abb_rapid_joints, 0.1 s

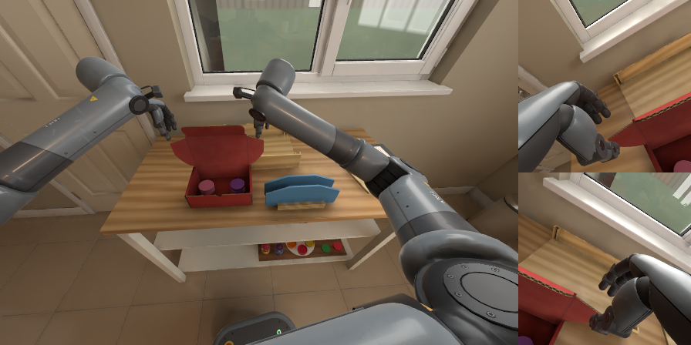R joints 56 46 -37 106 42 -93 69, 651 -135 243, 3 14 -99, 97 -24 0, 40, tips 17 18 124, 26 75 124, 6 75 125, -15 75 121. L joints 64 55 -45 95 62 -75 48, 692 163 252, -1 -13 -99, -100 6 1, 40, tips 16 -18 124, 26 -75 125, 6 -75 125, -15 -75 121. Torso joints 609. Base. Camera 129 -18 566, 69 -16 -71, -22 -97 0
T_ROB_R: MoveAbsJ [55.7,45.6,-37.2,105.9,42.1,-93.3,68.6], vmax, fine, tool0;
T_ROB_R: g_MoveTo 40.2;
T_ROB_R: Set_thumb [16.7,18.4,123.7];
T_ROB_R: Set_index [26.1,75.0,124.4];
T_ROB_R: Set_middle [5.6,75.2,124.7];
T_ROB_R: Set_ring [-15.1,75.3,120.7];
T_ROB_L: MoveAbsJ [64.5,55.2,-45.0,95.4,61.7,-75.3,47.8], vmax, fine, tool0;
T_ROB_L: g_MoveTo 40.3;
T_ROB_L: Set_thumb [16.3,-18.1,123.6];
T_ROB_L: Set_index [26.1,-74.8,124.6];
T_ROB_L: Set_middle [5.6,-75.1,124.6];
T_ROB_L: Set_ring [-15.1,-75.1,121.0];
Set_torso [608.8];
Set_base [0.0,0.0,0.0];

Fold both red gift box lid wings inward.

T_ROB_R: MoveAbsJ [55.7,45.6,-37.2,106.0,42.1,-93.4,68.7], vmax, fine, tool0;
T_ROB_R: Set_thumb [16.6,17.7,123.7];
T_ROB_R: Set_index [26.2,75.8,124.5];
T_ROB_R: Set_middle [5.6,75.0,124.7];
T_ROB_R: Set_ring [-15.2,75.6,120.5];
T_ROB_L: MoveAbsJ [65.2,53.6,-45.9,93.5,60.8,-74.9,48.0], vmax, fine, tool0;
T_ROB_L: Set_thumb [16.4,-18.0,123.4];
T_ROB_L: Set_index [26.6,-74.6,124.6];
T_ROB_L: Set_middle [5.6,-74.7,124.5];
T_ROB_L: Set_ring [-15.2,-74.8,121.0];
